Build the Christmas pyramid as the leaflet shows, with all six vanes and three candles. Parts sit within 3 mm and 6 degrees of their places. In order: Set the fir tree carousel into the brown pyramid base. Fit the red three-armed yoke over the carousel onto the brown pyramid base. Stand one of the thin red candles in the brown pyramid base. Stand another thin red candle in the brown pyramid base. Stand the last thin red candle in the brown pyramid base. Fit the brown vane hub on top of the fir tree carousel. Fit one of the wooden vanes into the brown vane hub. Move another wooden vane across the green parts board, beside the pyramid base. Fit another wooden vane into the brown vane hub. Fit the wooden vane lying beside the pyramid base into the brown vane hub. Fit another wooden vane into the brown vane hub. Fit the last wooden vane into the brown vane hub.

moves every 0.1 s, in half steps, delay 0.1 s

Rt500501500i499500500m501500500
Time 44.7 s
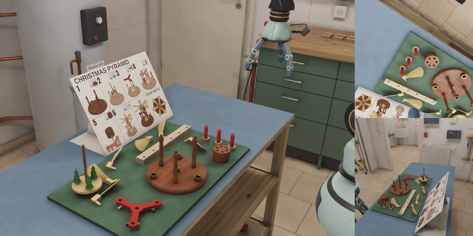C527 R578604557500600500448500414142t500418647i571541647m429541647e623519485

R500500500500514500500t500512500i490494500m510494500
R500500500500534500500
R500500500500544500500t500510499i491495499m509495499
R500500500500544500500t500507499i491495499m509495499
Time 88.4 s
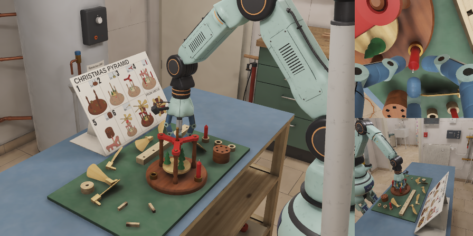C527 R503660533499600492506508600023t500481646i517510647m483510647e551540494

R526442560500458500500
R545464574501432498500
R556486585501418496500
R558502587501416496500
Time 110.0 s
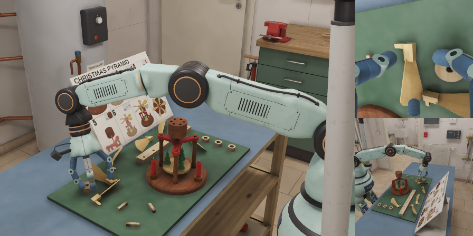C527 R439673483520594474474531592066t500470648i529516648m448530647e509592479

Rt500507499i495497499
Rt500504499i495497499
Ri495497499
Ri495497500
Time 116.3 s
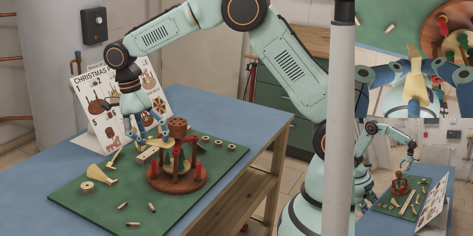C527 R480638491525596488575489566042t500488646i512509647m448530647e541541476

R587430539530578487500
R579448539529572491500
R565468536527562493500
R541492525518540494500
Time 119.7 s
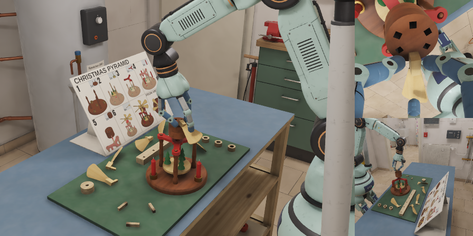C527 R503631503527596496596472490052t500480647i518511647m448530647e558530475

R500488500t500497499
R499474504t500499499
R489466520498504506500
R477466541497508512500t500501500
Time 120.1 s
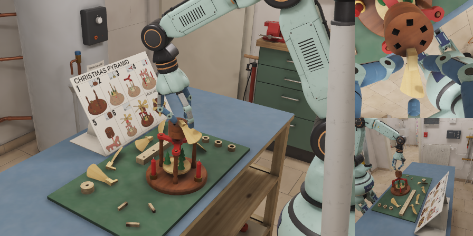C527 R503627504527596496596473490053t500478646i518511647m448530647e559529475

R461484570497514520500
R449506594497520528500
R444524605498524531500
R448540604500526531500
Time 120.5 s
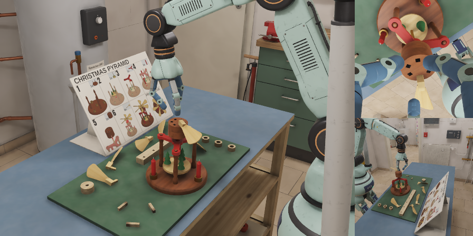C527 R493625520510599491597489479052t500478646i518511647m448530647e557531480

R454556598504530532500
R461570593506532533500
R467582588509532529500
R471590581511532528500
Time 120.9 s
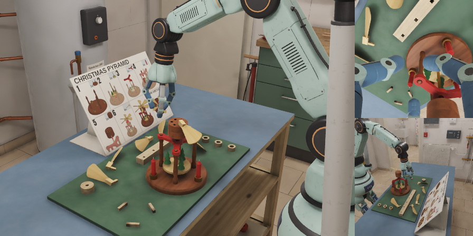C527 R484638541486599494590510458052t500478646i518511647m448530647e553538491

R475598572512532526500
R481602565513530522500
R483594556514528518500
R488586546512526516500
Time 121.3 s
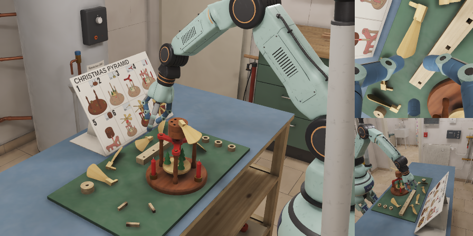C527 R478659557470595507575528441052t500478646i518511647m448530647e548547501

R492566531510518511500
R494550521507514506500
R494538515505510505500
R496534514505508505500
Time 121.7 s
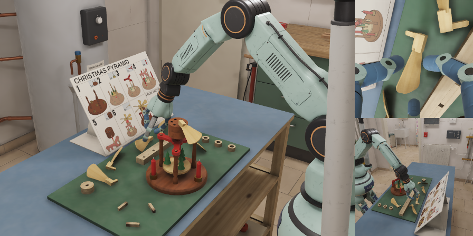C527 R477672564466592517565536433052t500478646i518511647m448530647e544554506

R500520508503506503500
R499508502
hold
hold
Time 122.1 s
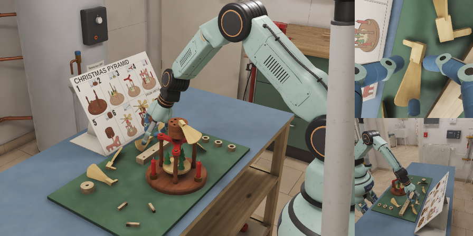C527 R476676566465591520562539432052t500479646i518511647m448530647e542557507

R500512500
R498522499
R492518500
R483508502
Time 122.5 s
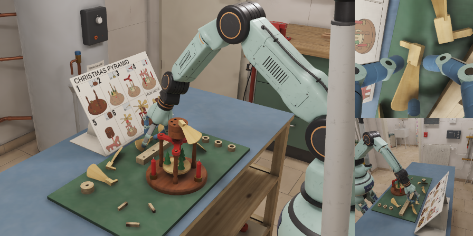C527 R476679565465591520562539432052t500479646i518511647m448530647e541558508

R481502503501496498500
R483502502501490498500
R489502501
R496500501
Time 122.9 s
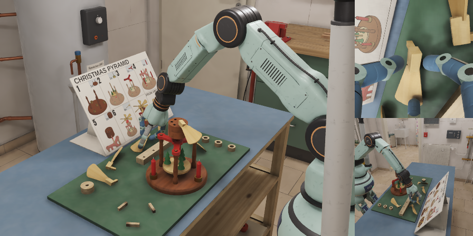C527 R472679566465592519565538434052t500479646i518511647m448530647e539561509

hold
hold
Rt500504501i497498501
Rm500499500
Rt500504501i496498500
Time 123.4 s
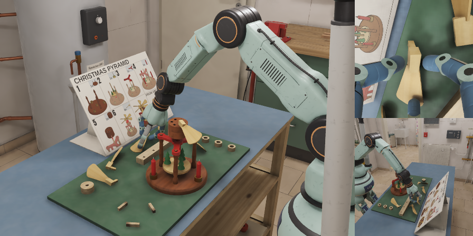C527 R472679566464592519565539435050t500480647i517510647m448530647e539562509

Rt500505500i495497499
Ri494497498
Rt500503499i495497498
Rt500504499i494496498
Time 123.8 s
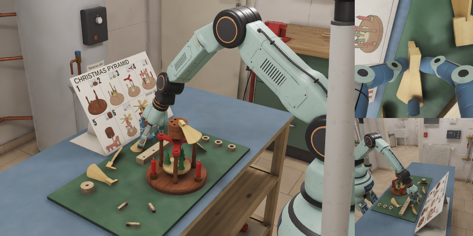C527 R472679566464592519565539435044t500485648i513508647m448529647e539562509

Rt500505498m501501500
Rt500506497i495497498
Rt500507496
Rm501501500
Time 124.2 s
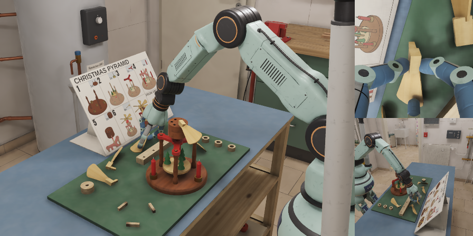C527 R472679566464592519565539434042t500486647i511508647m448530647e539561509

Rm502501500
hold
R500498500
R500492500
R500486500t500498501m499499500
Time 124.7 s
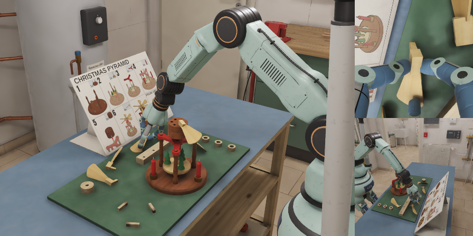C527 R472679566464592519565538434042t500488646i511509647m449531647e539561509

R501480498t500497502
R500474500
R500472500t500500501
R500480500t500503500
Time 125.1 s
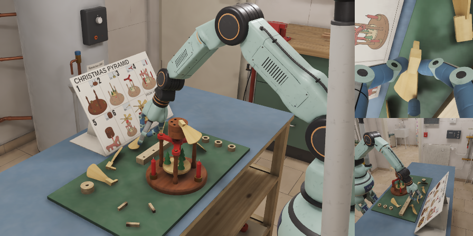C527 R472675566464592519565539435043t500484648i509507646m448530647e540559508

Rt500506498
R500500500
hold
R502496499501496498500
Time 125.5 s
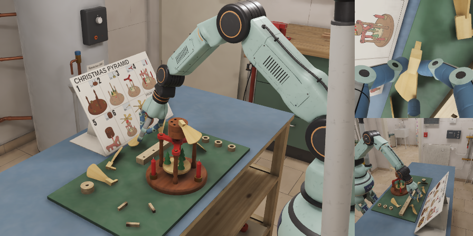C527 R472672566464592519565539434042t500485648i509508646m448530647e541558507

R513476489504482491500t500502498
R526452478507464481500t500502497
R541426463509444473500
R551410453511430466500t500504497
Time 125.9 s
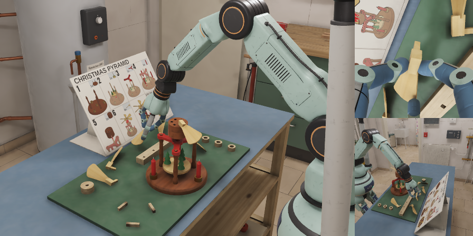C527 R475667563468593517576535445042t500485647i509508646m448530647e543554505

R557406447508422463500t500505498
R559406441503418464500t500506499
R558410435499416465500
R557418430496416466500
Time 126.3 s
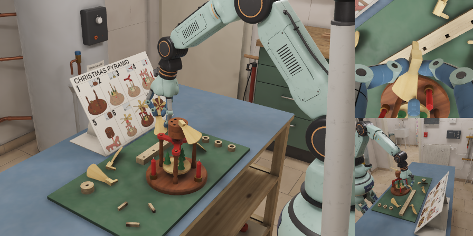C527 R487647552485599509599515499042t500486646i509508646m448530647e551541495

R557424424492416469500
R557430416485418469500
R555440409482420473500
R550448403480424474500
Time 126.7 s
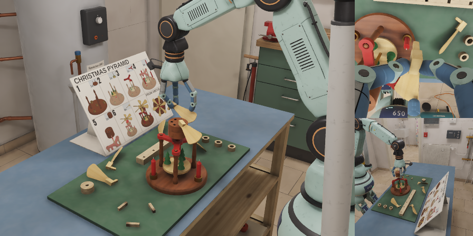C527 R500631535505600501582495557041t500487647i509509647m448530647e559532484

R544462402481434478500
R534476410482446483500
R520498439487466488500
R508516469491484494500
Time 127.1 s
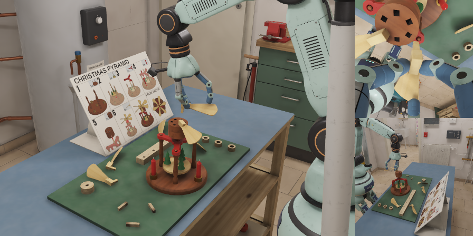C527 R509622515521598495544495590041t500487647i509509647m448530647e565527476

R503518488494494498500
R501508496496498499500
hold
hold
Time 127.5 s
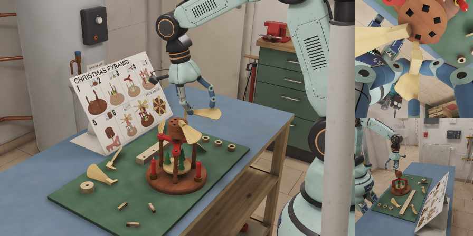C527 R511624511524597493537498593041t500487647i509509647m448530647e565527475

R497502497508502500500
R495504495516502500500
R498504493521500499500
R498504493521500499500
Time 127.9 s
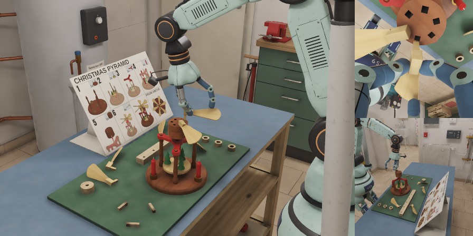C527 R510625510524597498537493592041t500487647i509509647m448530647e565526474

R495506495517502498500
R497510497513502499500
R498514499508500500500
R500516500
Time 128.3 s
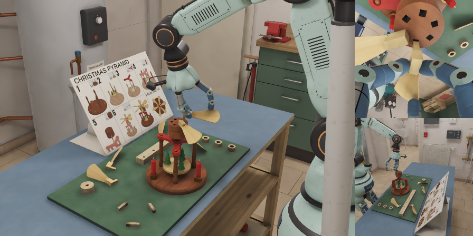C527 R510626509526596510538480590041t500487647i509509647m448530647e565526472

R500518500499500502500
R499518502499500504500
R499512502
hold
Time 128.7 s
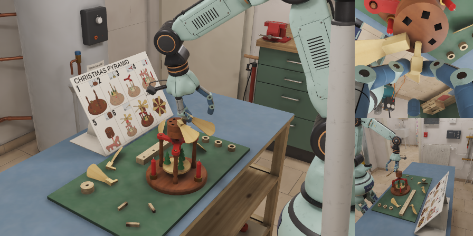C527 R510630509524596512538480590041t500487646i509510647m448530647e565526472

hold
hold
hold
R500496500
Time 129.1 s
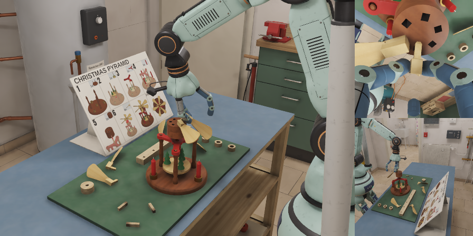C527 R510631510524596511538480590041t500487646i509510647m448530647e565526472

R500494500
R500490500
R500486500
R500486500
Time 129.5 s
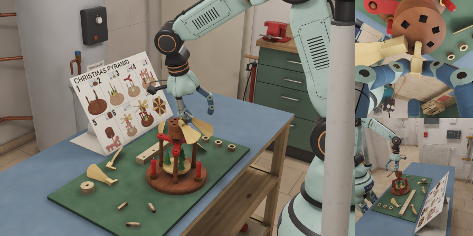C527 R510629510524596511538480590041t500487646i509510647m448530647e565526472

R500492500
R500496500
hold
hold
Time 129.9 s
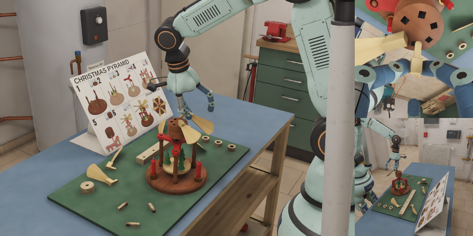C527 R510627510524596511538480590041t500487646i509510647m448530647e566526472

R511498521488506507500
R523498545473514516500
R531506564466518520500
R532516568463518521500
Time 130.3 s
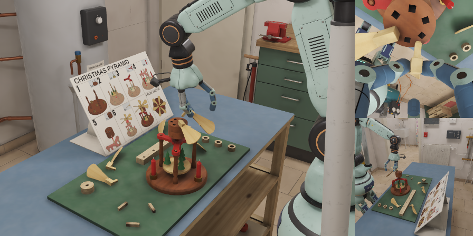C527 R512627514519598501543491590041t500487646i509510647m448530647e568525474

R526530567466518520500
R521540563469516517500
R517550560472514513500
R514554555474514512500
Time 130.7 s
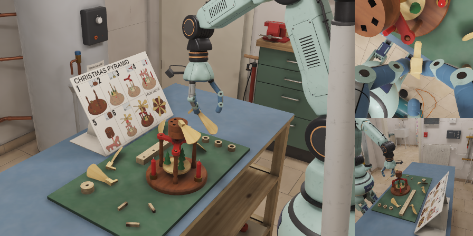C527 R517633528502596474554521581041t500487646i509510647m448530647e566529486

R512558551476512512500
R510560548477510510500
R511564546477510509500
R510564542479510509500
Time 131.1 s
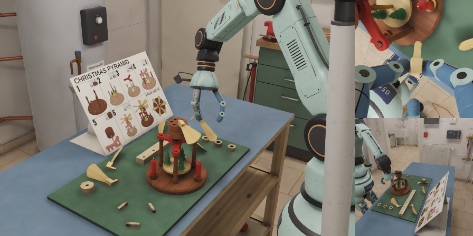C527 R520645539490589456559541570041t500487646i509510647m448530647e562540503

R507558535481508508500
R505550528484506506500
R505542522488506505500
R504536518491506504500
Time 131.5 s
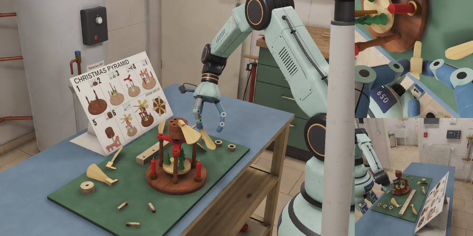C527 R522658546483581444560554559041t500487646i509510647m448530647e561553518

R503530513493504502500
R503528513493502502500
R502516509
hold
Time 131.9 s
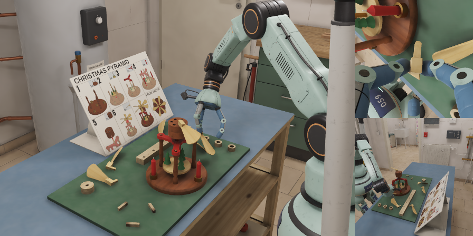C527 R522664549479577439560559554041t500487646i509510647m448530647e560560524

R501500498
hold
R498502499500502500500
R496512501
